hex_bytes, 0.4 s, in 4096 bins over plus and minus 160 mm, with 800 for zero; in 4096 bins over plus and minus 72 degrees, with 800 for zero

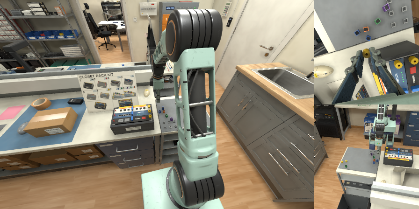R 6 521 553, 0 100 0, 9 0 -100, 18. Base. Camera 677, 0 72 69, 100 0 0

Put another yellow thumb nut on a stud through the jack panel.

4328637608077F7457FFF800800800
